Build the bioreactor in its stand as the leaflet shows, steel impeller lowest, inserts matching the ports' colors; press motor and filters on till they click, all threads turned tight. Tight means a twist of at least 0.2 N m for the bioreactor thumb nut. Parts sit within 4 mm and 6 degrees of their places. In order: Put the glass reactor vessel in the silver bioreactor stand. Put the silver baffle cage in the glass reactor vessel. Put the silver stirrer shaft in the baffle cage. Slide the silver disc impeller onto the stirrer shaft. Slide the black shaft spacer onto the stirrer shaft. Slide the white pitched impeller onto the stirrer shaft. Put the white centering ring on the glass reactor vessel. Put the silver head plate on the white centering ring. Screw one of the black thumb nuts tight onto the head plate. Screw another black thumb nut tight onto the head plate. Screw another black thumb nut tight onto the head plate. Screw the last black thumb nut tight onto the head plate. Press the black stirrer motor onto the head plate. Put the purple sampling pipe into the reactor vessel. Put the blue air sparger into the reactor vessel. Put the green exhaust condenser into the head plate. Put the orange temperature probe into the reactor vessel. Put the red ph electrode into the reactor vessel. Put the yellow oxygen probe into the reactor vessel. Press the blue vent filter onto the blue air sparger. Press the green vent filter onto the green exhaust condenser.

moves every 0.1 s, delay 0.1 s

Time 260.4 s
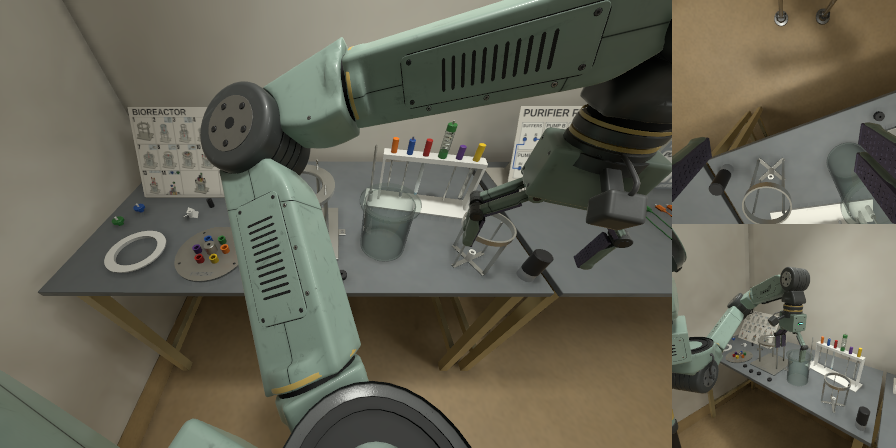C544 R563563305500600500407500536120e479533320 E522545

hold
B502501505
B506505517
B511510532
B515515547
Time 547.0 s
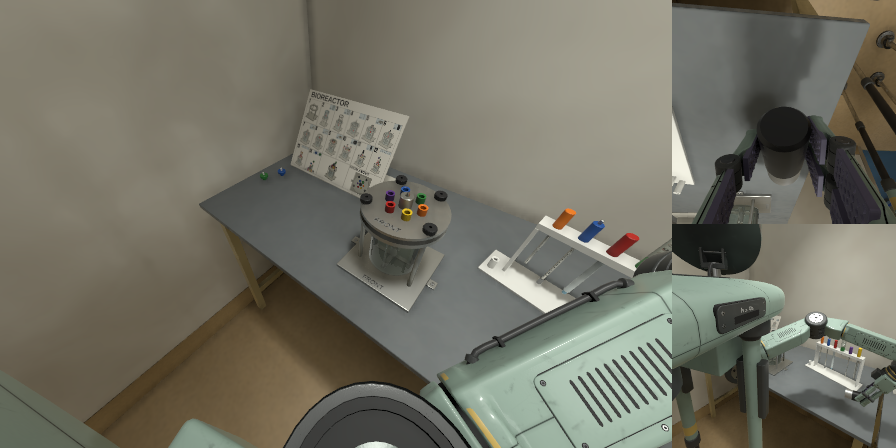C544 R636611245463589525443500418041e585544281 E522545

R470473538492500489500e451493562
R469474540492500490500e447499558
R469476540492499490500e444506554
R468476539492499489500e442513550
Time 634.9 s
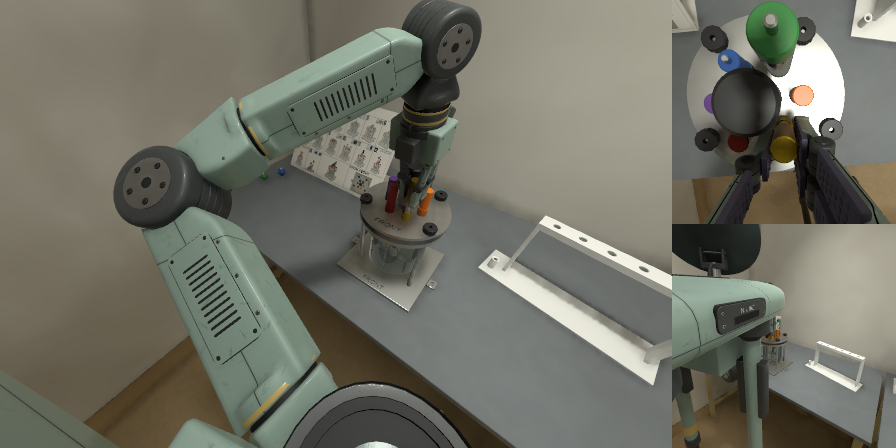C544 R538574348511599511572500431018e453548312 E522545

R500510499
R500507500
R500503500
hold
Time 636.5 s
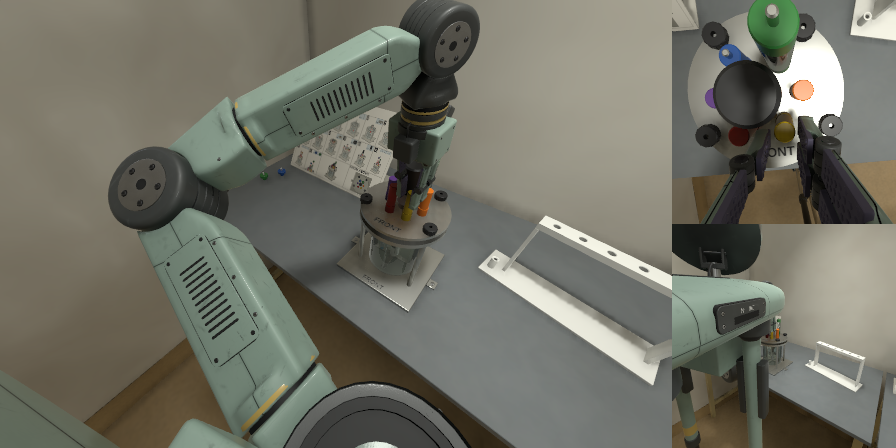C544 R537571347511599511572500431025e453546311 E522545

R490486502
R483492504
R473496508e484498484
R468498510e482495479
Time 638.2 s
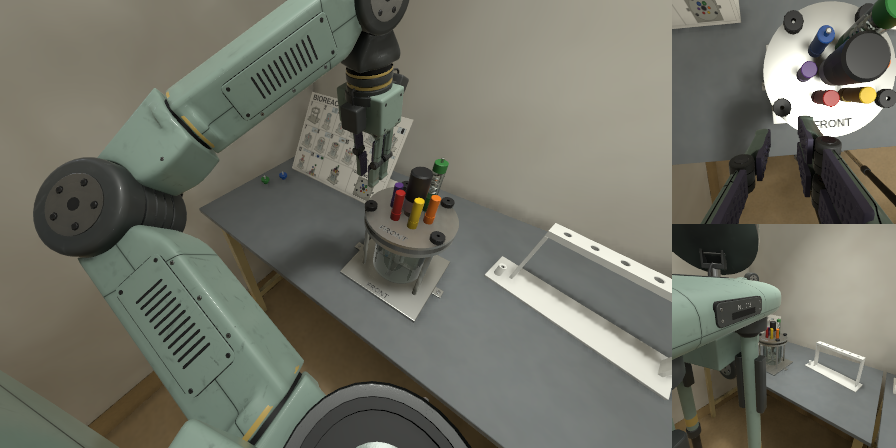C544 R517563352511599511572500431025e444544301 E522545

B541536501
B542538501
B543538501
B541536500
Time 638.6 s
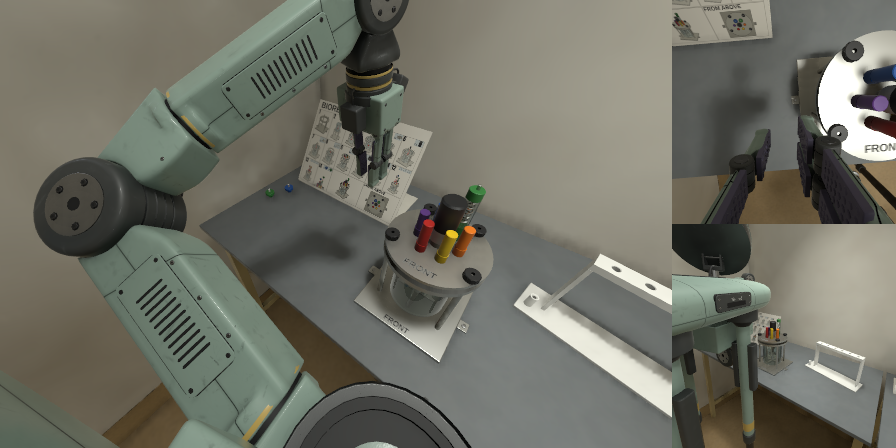C544 R517563352511599511572500431025e444544301 E522545

B538533500
B531528501
B524522501
B517516500
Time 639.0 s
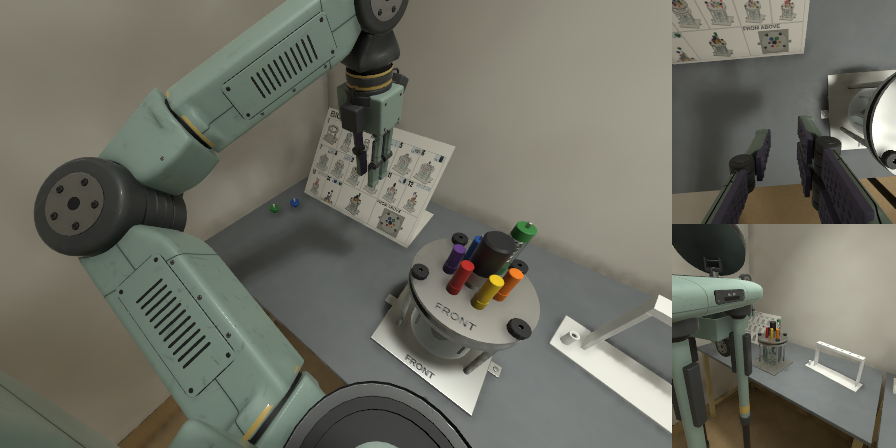C544 R517563352511599510572499431025e444544300 E522545

B509508500
hold
hold
hold
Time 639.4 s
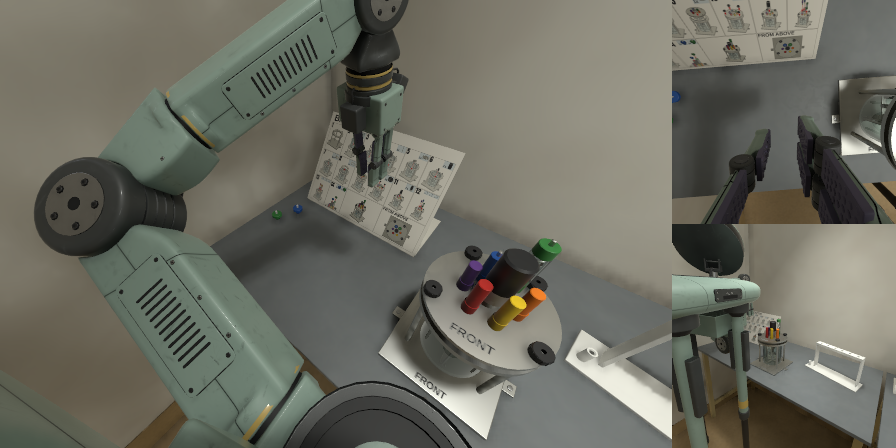C544 R517563352511599511572499431025e444544301 E522545

hold
hold
R500500500
hold
hold
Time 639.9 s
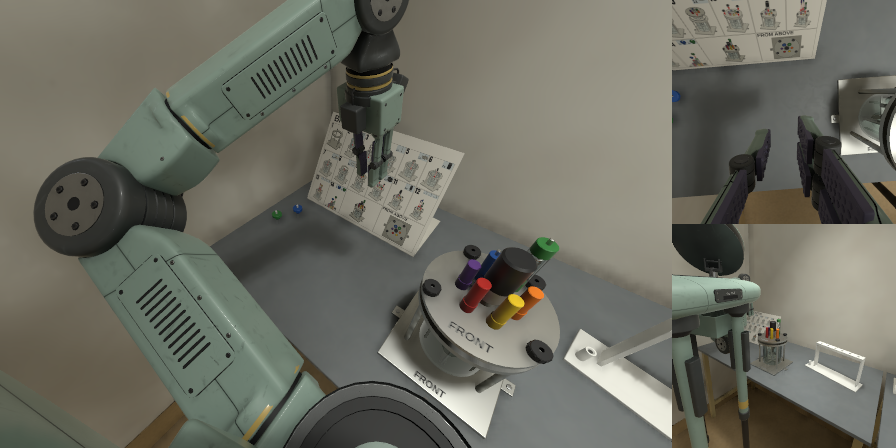C544 R517563352511599511572500431025e444544301 E522545

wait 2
E490500
E465500
E431500
E400500
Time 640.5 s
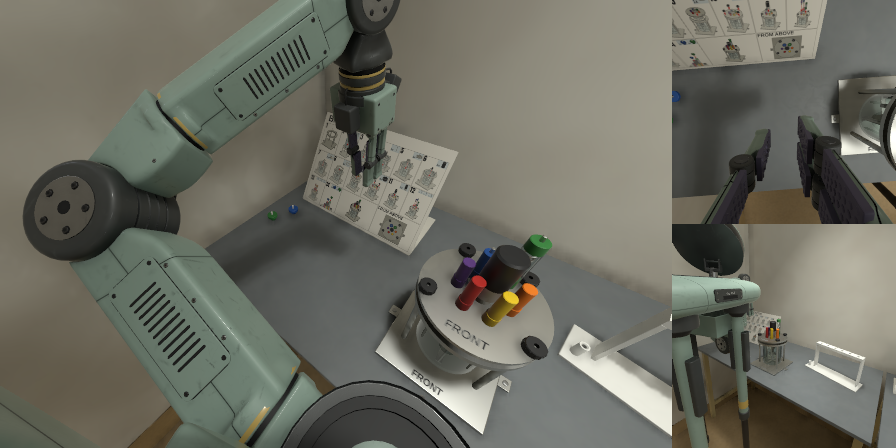C544 R512563353510599511575500434025e441544298 E519545

E382500
E382500
E400500
E432500
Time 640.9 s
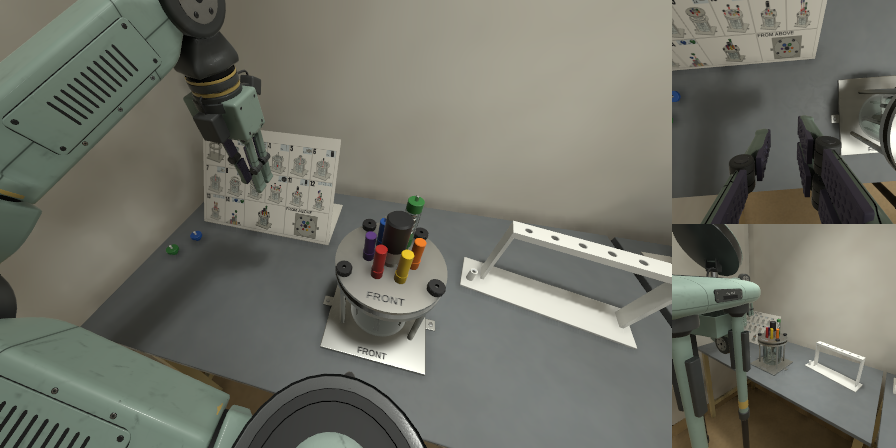C544 R457563344504599515597500474025e418544264 E493545

hold
hold
hold
hold
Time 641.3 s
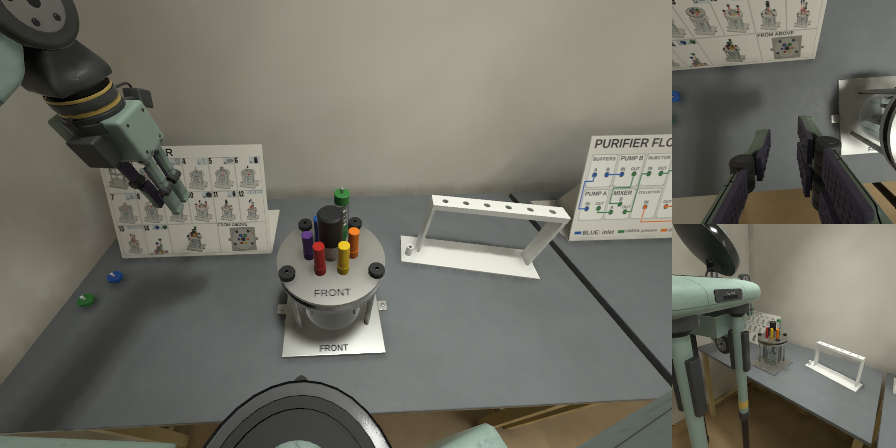C544 R432563331501599515600500497025e412544244 E480545

hold
hold
R496502501500499500500
R491505501499498500519
R482511502499496500500
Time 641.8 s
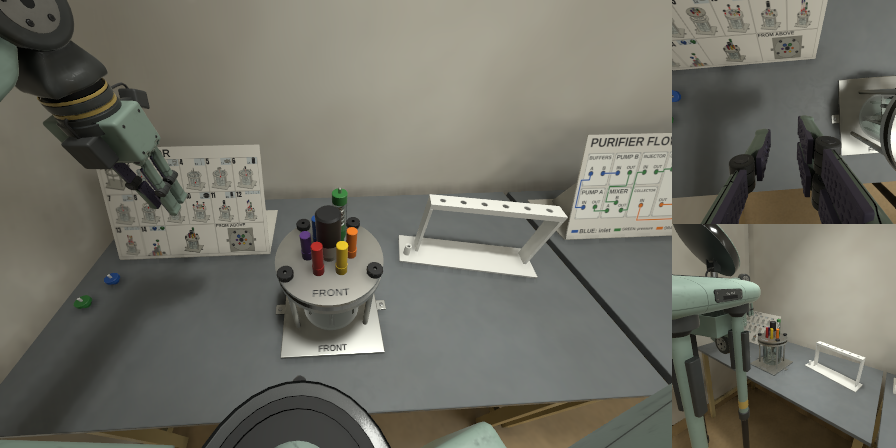C544 R431563330501599515600500498025e412544243 E479545

R474517504499494500500
R466523505498492500500
R461525506498491500500e501498495
R458527507498490500500e502496496
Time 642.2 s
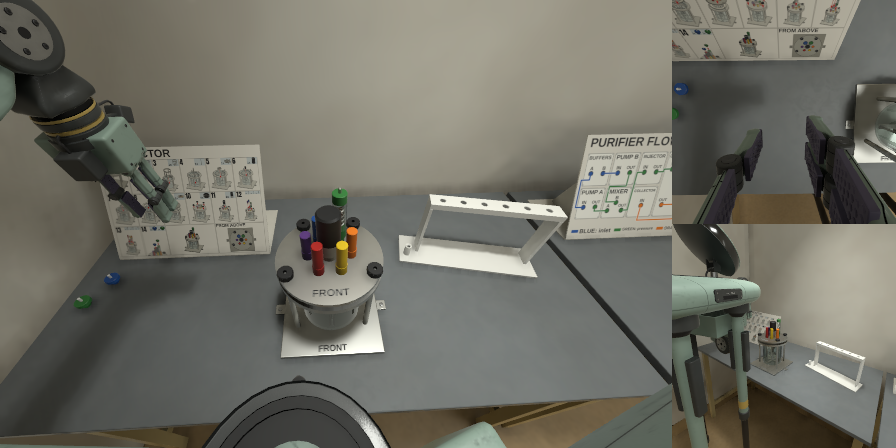C544 R420570332500599513600499506044e411548243 E479545

R457526506498489501500
R456528506498489500500
R458528507498490500500
R458528507498490500500
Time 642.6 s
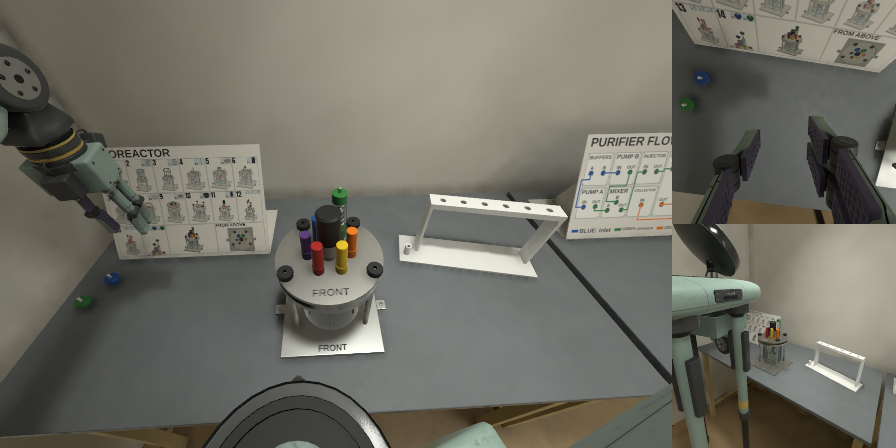C544 R401582335499600509598499522044e410548243 E479545

R458528507498490501500
R457528506498490501500
R458528507499490500500
R459528507499490500500
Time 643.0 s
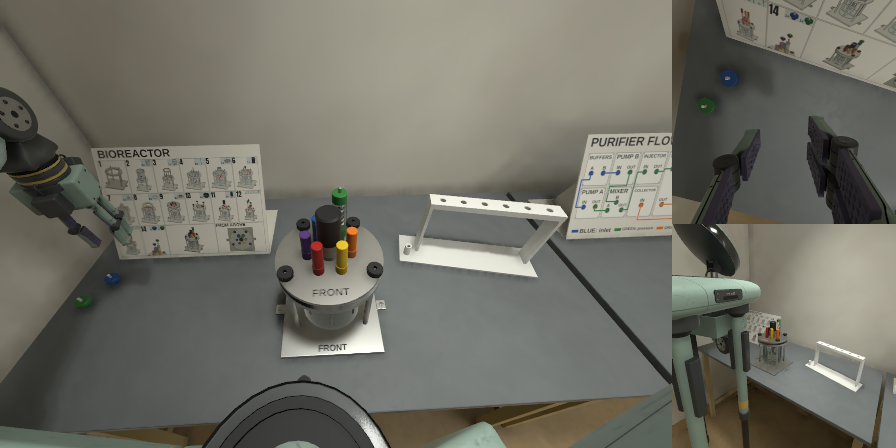C544 R383594337498600505593500536044e409554250 E479545

R459529507498490500500
R460531507498490500500
R463533506498490500500
R470531505499491500500
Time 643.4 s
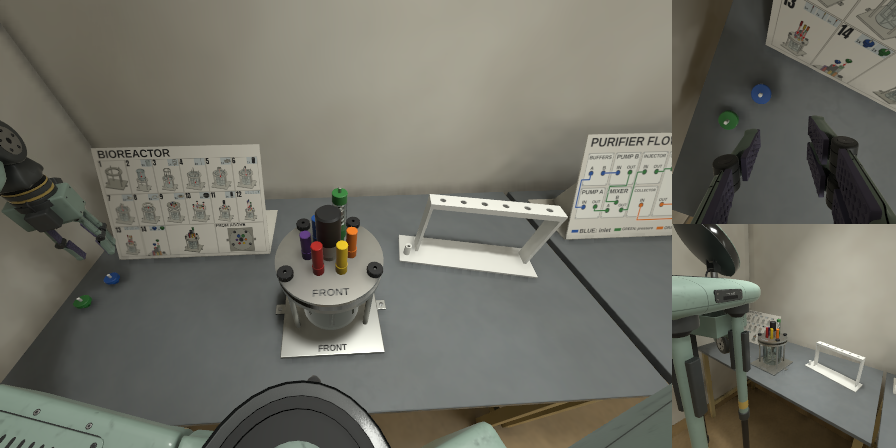C544 R365607340500600502587499550044e408560261 E479545

R479527504499493501500
R488520503500496501500
R496513502500498501500
R499507501
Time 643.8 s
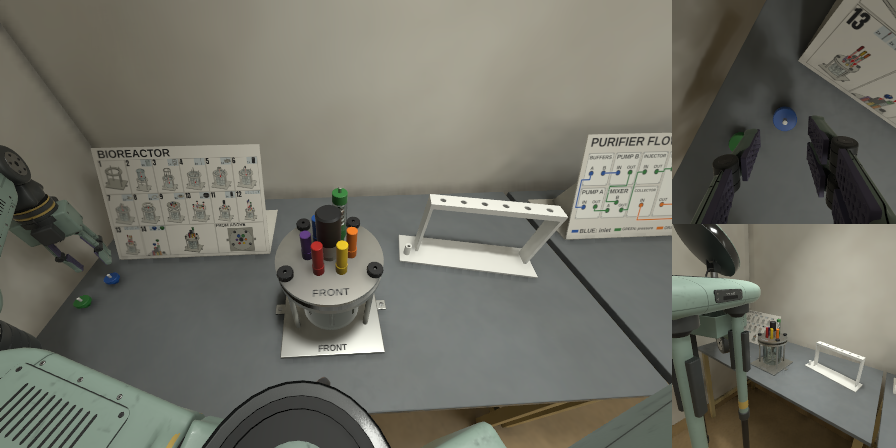C544 R355619341500600500581500559044e409566269 E479545

hold
hold
hold
R500502500
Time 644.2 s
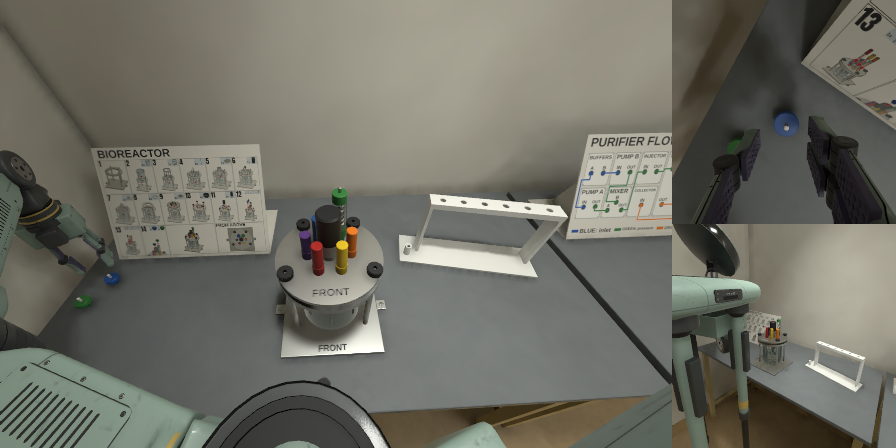C544 R355621341500600500580500559044e409567269 E479545

R501506501
R501512501
R501517501501499500500
R501521501
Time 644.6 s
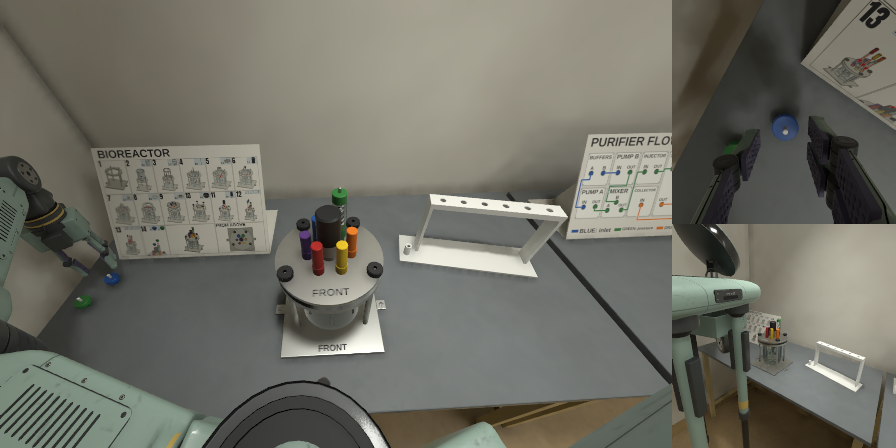C544 R355624342500600500580500560044e409568269 E479545

R500521500500500499500
R500519500
R500515500
R500511500
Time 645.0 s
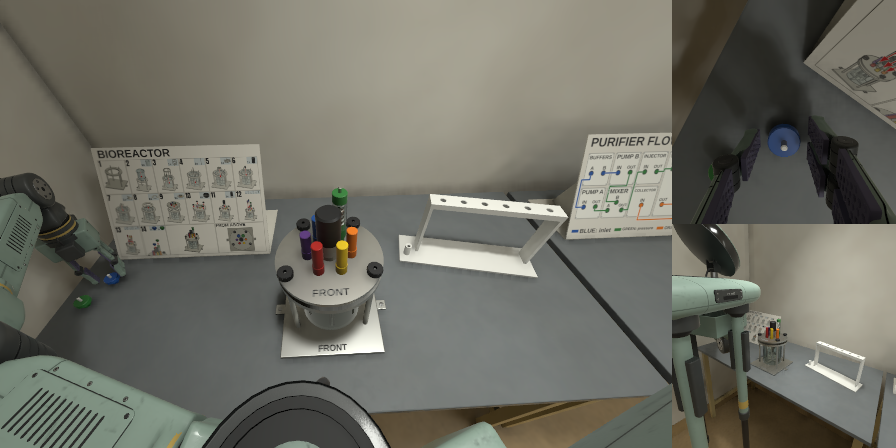C544 R355633342501600500580499560044e408573269 E479545

R500507500
hold
hold
hold
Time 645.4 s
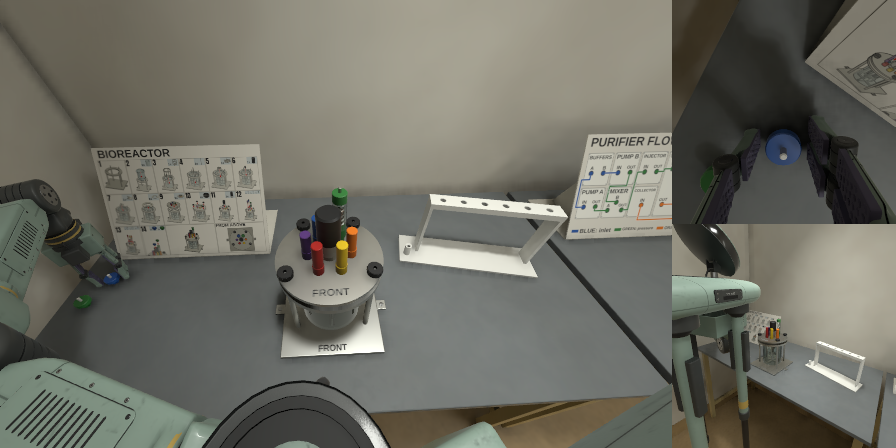C544 R355635342501600500580499560044e408574268 E479545

R500500500500500500460
R500500500500500500460
R500500500500500500460
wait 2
R500500500500500500460
R500500500500500500464
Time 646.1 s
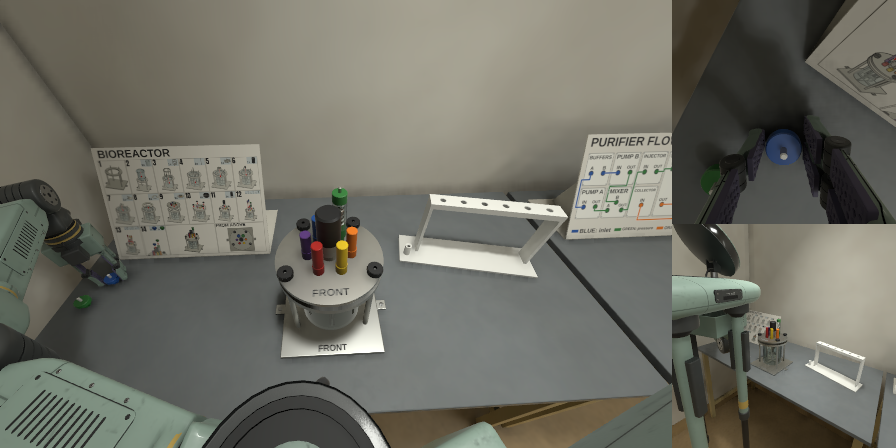C544 R355635342500600500580499560032e408574268 E479545

hold
hold
hold
hold
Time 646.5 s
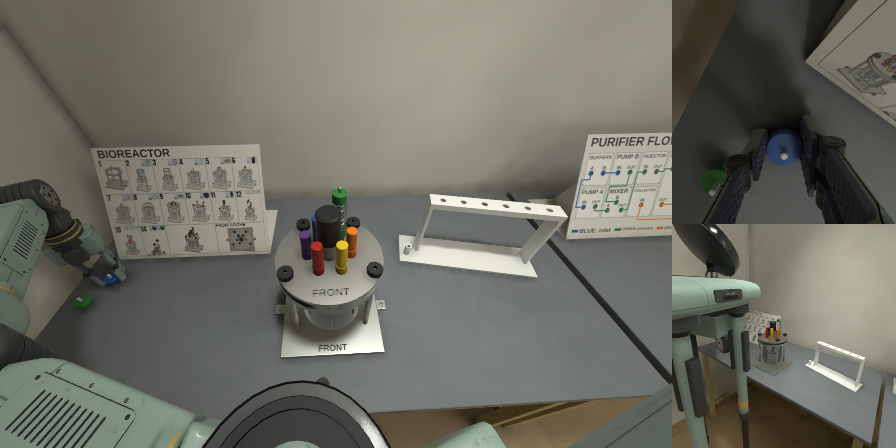C544 R355635342500600500580499560030e408574268 E479545

hold
hold
hold
R500494500
R501488500
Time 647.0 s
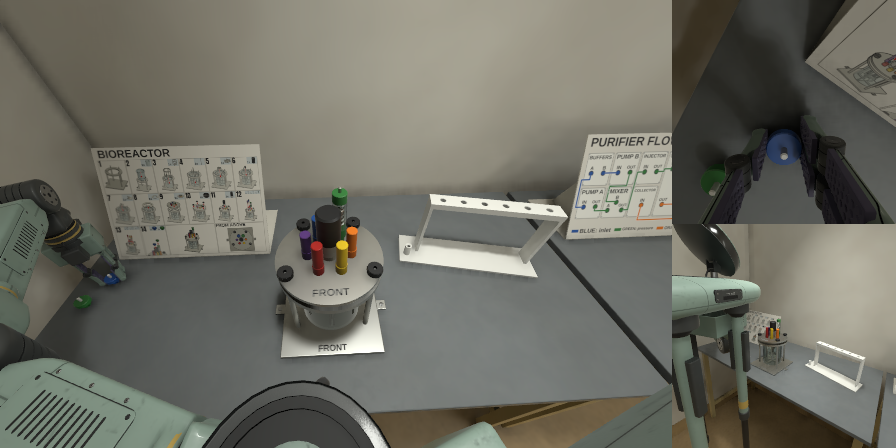C544 R356635342500600500580499560030e408574268 E479545

R506481499500498500500
R514476499500497500500
R527471499500496500500
R538469498500495500500
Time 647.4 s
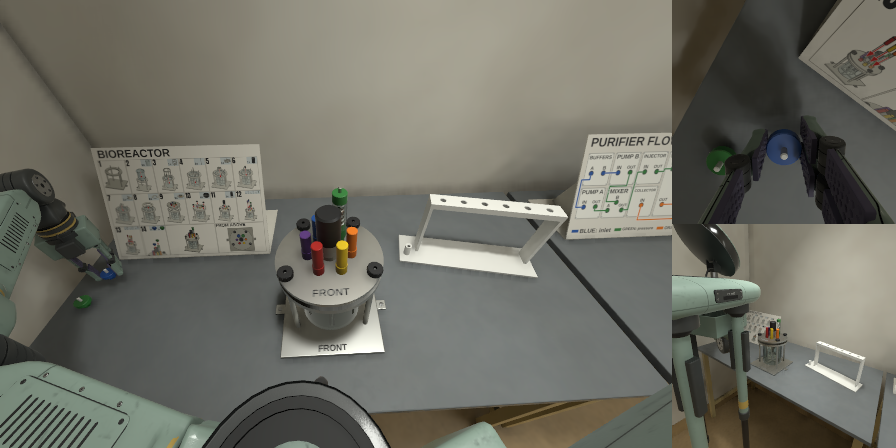C544 R358628342500600500579500562030e408570266 E479545

R545469497500494499500
R546470497500493498500
R548471498499493499500
R549472498499494499500
